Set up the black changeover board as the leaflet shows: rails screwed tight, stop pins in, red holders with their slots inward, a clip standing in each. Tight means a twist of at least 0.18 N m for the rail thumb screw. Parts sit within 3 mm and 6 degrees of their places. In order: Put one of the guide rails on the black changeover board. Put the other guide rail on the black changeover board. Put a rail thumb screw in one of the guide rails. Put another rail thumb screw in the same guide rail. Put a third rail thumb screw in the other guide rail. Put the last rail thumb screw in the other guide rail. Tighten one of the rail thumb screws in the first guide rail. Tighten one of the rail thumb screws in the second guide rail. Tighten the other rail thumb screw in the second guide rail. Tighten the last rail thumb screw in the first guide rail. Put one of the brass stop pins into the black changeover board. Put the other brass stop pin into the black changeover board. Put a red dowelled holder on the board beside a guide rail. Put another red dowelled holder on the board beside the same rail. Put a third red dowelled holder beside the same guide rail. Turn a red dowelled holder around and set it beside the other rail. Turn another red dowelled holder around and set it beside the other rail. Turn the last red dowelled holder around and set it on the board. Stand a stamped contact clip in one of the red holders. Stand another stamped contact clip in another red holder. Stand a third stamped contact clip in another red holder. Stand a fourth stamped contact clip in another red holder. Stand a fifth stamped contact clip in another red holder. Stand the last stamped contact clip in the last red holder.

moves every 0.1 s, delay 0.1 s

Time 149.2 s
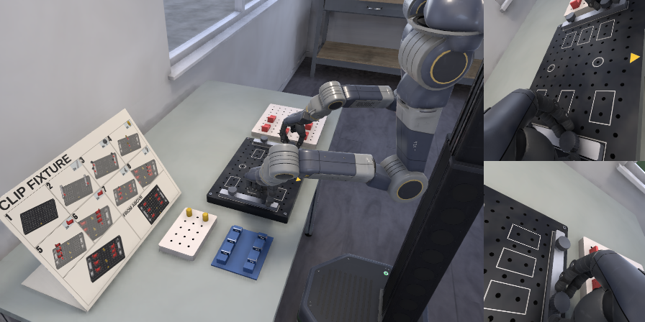C536 R549667507502600500413502549028t514525624i524568625m506568625r490542557l478541551e647631513 L522667437500600500551499414027t515475624i524432625m506433625r490457557l478458552e608631417

R500500501500458501500r500499504l501499503 L500500500500457501500m500499500r500502506l500501503e536492503
R500500501499458501500t501500500r500499507l501499506 L501500500500458501500t500501500m500499500l501503504e531491510
R500500500499458501500 L502500500500458500500r500500504l501502503e525491519
R500499500500456501500r500499504l501499504 L502500501499456500500r500500502l501501503e519490527
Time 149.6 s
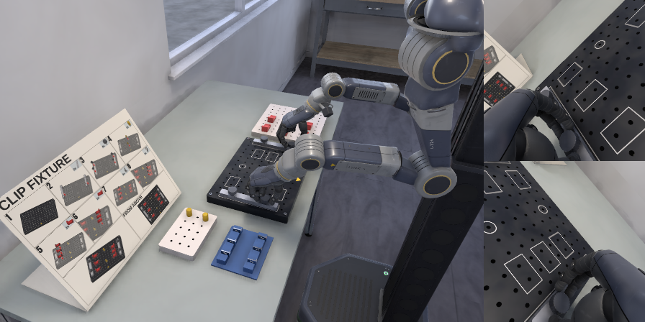C536 R548667507501600500400501495029t514525624i524568625m506568625r490541562l478540555e650630511 L522667436501600500590499456028t515475624i524431625m506432625r490460562l478460555e619629419

R500499500500455500500r500500502l500500502 L501500501499455501500r500500502e512490535
R500500500499455500500l500500501 L500499501500456501500r500500502e503493533
R501500499499454500500 L500499501500456500500l500500501
R501499499499454500500 L500500500500455500500e483502514
